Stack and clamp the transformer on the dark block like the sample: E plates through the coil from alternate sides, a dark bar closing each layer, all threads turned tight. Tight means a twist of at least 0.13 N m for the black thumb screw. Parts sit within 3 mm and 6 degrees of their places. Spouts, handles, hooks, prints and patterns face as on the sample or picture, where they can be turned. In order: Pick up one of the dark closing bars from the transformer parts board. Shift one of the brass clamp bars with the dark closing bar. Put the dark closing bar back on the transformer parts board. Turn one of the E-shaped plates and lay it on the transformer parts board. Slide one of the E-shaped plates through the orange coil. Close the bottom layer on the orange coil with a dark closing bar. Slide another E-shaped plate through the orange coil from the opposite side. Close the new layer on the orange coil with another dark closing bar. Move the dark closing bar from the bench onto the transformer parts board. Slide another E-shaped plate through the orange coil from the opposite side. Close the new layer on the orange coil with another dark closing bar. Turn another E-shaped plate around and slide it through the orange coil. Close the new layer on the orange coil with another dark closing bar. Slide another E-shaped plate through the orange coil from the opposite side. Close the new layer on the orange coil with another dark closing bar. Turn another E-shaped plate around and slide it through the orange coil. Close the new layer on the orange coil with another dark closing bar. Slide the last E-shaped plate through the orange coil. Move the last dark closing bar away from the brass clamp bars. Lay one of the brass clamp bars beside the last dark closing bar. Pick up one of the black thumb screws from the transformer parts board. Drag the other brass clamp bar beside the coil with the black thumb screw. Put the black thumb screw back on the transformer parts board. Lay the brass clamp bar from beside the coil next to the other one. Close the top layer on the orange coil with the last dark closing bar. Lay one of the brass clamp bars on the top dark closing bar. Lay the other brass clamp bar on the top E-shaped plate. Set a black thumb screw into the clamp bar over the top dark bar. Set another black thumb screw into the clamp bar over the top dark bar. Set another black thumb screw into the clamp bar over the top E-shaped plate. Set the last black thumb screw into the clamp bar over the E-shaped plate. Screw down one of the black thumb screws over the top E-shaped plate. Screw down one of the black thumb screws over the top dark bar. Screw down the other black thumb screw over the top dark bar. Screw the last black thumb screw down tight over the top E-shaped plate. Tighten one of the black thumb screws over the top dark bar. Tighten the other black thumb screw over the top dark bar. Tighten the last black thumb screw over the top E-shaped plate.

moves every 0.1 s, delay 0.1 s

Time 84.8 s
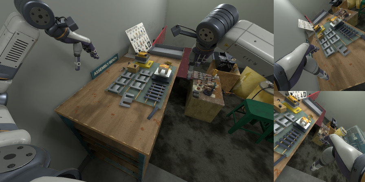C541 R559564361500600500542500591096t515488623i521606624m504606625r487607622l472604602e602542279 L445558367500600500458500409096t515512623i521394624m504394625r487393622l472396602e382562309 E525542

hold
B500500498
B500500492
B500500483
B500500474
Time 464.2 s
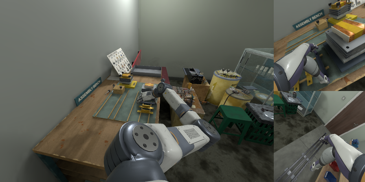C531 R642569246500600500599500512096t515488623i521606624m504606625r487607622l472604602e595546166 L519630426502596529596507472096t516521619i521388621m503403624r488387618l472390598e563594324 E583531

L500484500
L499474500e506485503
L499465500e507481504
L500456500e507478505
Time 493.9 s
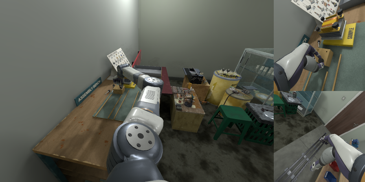C531 R642569246500600500599500512096t515488623i521606624m504606625r487607622l472604602e595546166 L466616462499600503554503416007t515469624i516439625m506456568r490460561l479460555e518566367 E583531

L500493500
L500488500
L500484499
L500481500
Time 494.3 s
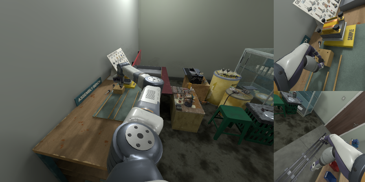C531 R642569246500600500599500512096t515488623i521606624m504606625r487607622l472604602e595546166 L466612462499600503554503416007t515469624i516439625m506456567r491459559l479459553e518566367 E583531

L500481500
L500483500
L500486500e501491500
L500491500e500493501
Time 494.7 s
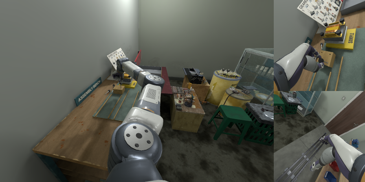C531 R642569246500600500599500512096t515488623i521606624m504606625r487607622l472604602e595546166 L466605462499600503554503416007t515469624i516439625m506456567r491459559l479459553e518564367 E583531

hold
hold
hold
hold
hold
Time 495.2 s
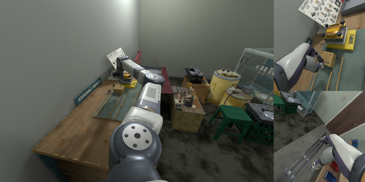C531 R642568246500600500599500512096t515488623i521606624m504606625r487607622l472604602e595546166 L466603462499600503554503416007t515469624i516439625m506456567r491459559l479459553e518562367 E583531

L505493500500503500500t500491498i501509498m500499499r499499499
L513486501500508500500t501488497i502512497m500499498r499499498l500500499
L528484502499516500500i502512496m500500497l500499498
L541485503499524500500t501487497i502513496m500500497r500499498
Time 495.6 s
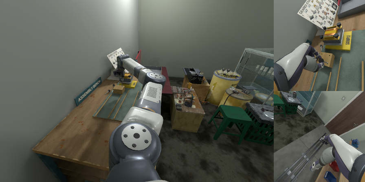C531 R642568246500600500599500512096t515488623i521606624m504606625r487607622l472604602e595546166 L469599462499600503547503412006t515469624i516439626m506455565r490458558l479459553e519561367 E583531

L551486505499529500500r500499498
L556485505498532500500t501487496m500499499l500500499
L556485505498533500500
L552486504499531500500
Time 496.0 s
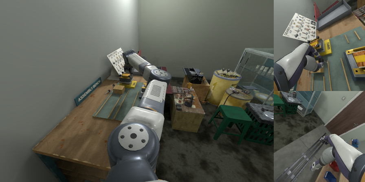C531 R642568246500600500599500512096t515488623i521606624m504606625r487607622l472604602e595546166 L491593464500600501506501400006t515468624i516439626m506455563r490458556l478458551e524557366 E583531

L547487504499527500500
L542489503499524500500
L533494502499518500500
L526499502500513500500
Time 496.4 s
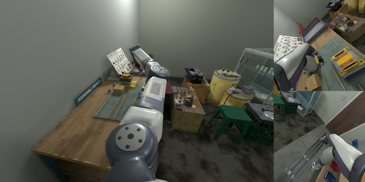C531 R642568246500600500599500512096t515488623i521606624m504606625r487607622l472604602e595546166 L510588465499600499468499405006t515468624i516439626m506455563r490458556l478458551e523553366 E583531

L516504502500507500500
L506507501
L501507500
hold
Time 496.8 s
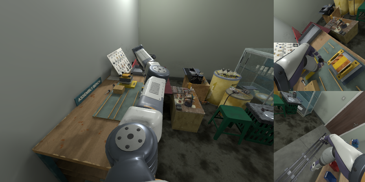C531 R642568246500600500599500512096t515488623i521606624m504606625r487607622l472604602e595546166 L516590465498600499460498408006t515468624i516439626m506455563r490458556l478458551e522553367 E583531

L500501500
hold
hold
L500501500503500499500e509497497
L500503499505500499500e515500496
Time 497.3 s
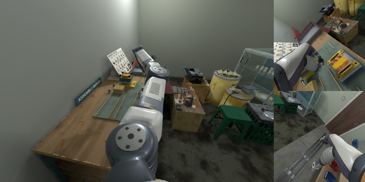C531 R642568246500600500599500512096t515488623i521606624m504606625r487607622l472604602e595546166 L516590465498600500460499408006t515468624i516439626m506455563r490458556l478458551e522553366 E583531

L501504498504500500500
L500504499
L500504500
hold
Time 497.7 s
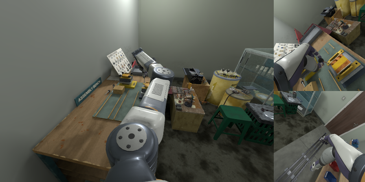C531 R642569246500600500599500512096t515488623i521606624m504606625r487607622l472604602e595546166 L516593465499600504460504408006t515468624i516439626m506455563r490458556l478458551e527554365 E583531

L500502500
L500502500
L501502500
L501502500
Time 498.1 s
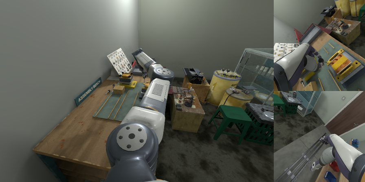C531 R642569246500600500599500512096t515488623i521606624m504606625r487607622l472604602e595546166 L516593465499600504460503408006t515468624i516439626m506455563r490458556l478458551e527555365 E583531

hold
hold
hold
L500501499501500501500
L500503499503500501500
